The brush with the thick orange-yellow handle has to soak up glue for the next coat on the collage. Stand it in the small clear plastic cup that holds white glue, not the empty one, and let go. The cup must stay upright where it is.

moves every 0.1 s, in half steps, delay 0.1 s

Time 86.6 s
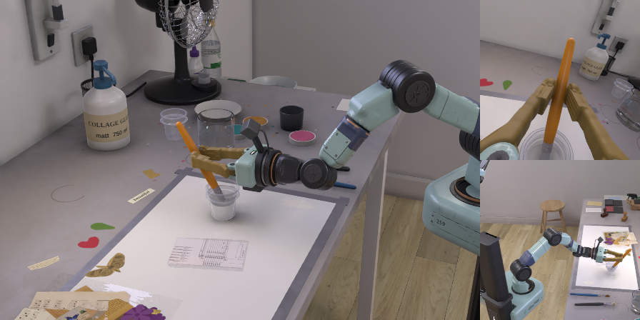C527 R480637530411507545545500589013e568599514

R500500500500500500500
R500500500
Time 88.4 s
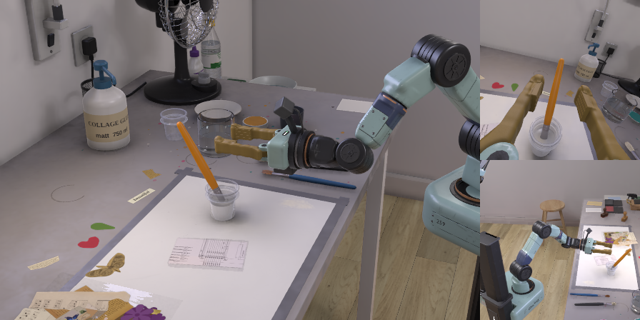C527 R494625523411506546546500589044e580587513

hold
hold
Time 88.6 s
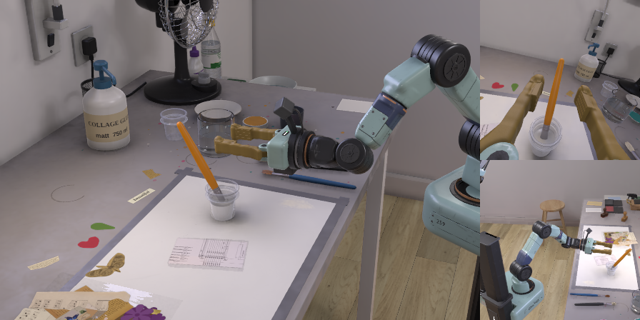C527 R494625523411506546546500589044e580587512

hold
hold
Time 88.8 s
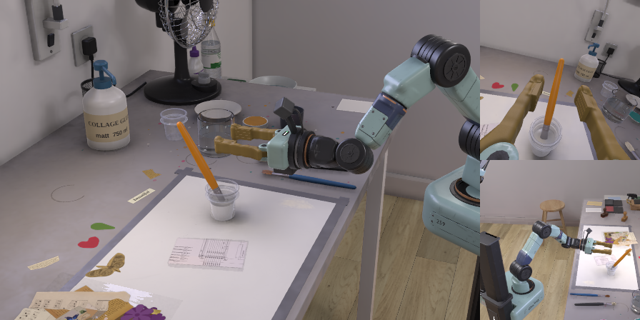C527 R494625523411506546546500589044e580587513

hold
hold
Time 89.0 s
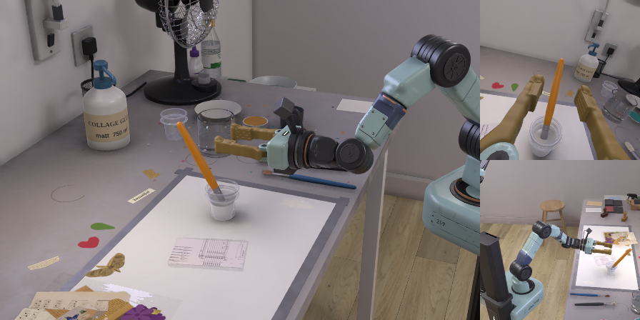C527 R494625523411506546546500589044e580587513

hold
hold
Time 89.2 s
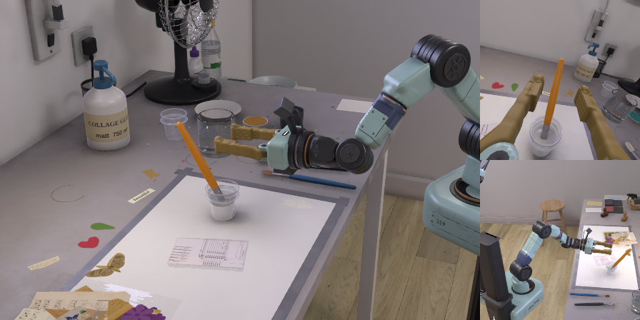C527 R494625523411506546546500589044e580587513

hold
hold
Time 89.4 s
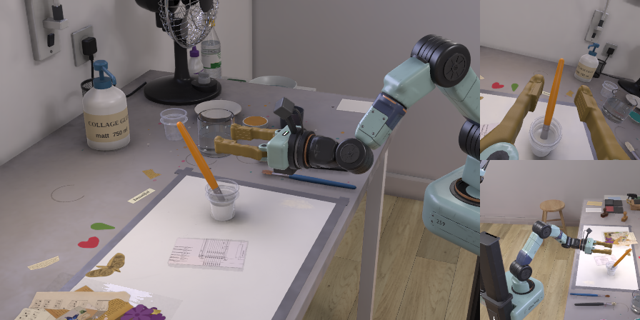C527 R494625523411506546546500589044e580587513

hold
hold
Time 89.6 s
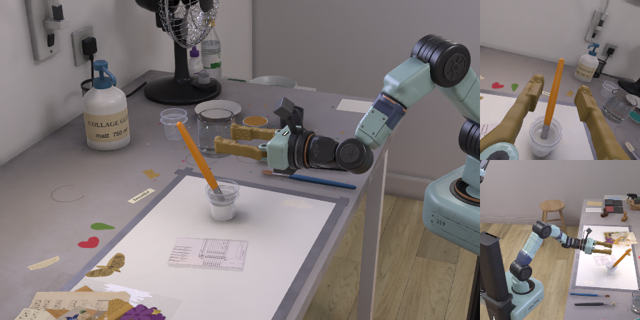C527 R494625523411506546546500589044e580587513

done
